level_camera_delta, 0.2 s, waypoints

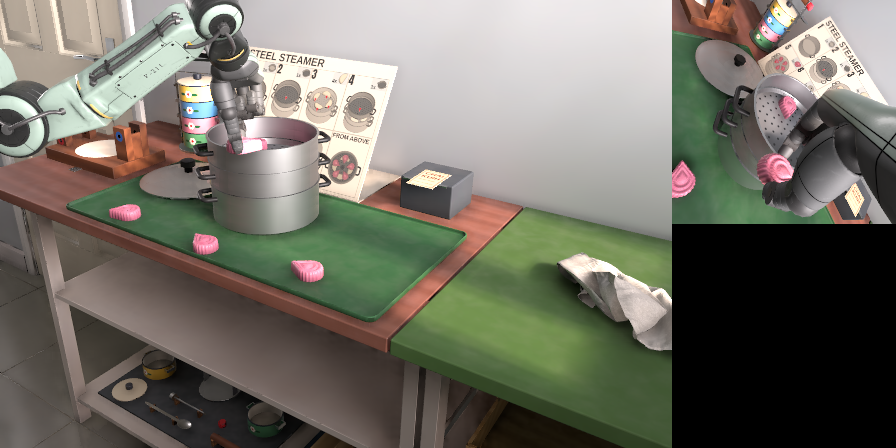R -168 345 1087, 11 99 0, 0 0 100, 22, tips 20 25 149, 21 78 149, 9 54 77, -14 51 68. Camera 558, 0 43 90, 100 -1 0

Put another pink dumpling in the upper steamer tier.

R485499548501498501484t500506499i501493499m500500500r500500500
